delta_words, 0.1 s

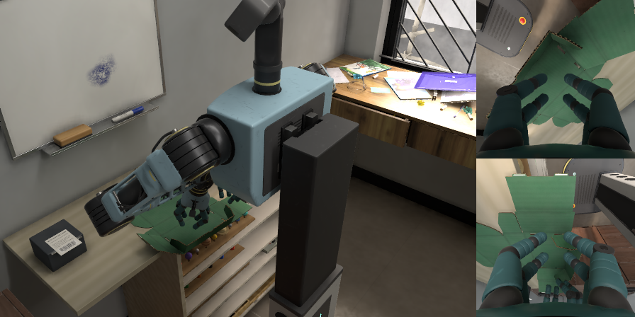R -31 934 1191, -23 95 -23, 70 0 -71, 24, tips 18 -20 131, 19 20 131, -19 20 131, -19 -20 131. L -154 926 1062, -24 97 11, -97 -25 6, 24, tips 19 20 131, 19 -20 131, -19 -19 131, -19 20 131. Base. Camera 1865, 0 55 84, 100 0 0

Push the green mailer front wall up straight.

R right 0 open 1t500500500i500500500m500500500r500500500 L right 15 up 1 near 12 cw 11 tipleft 3 open 1t500500500i500500500m500499499r500500499 B500500500
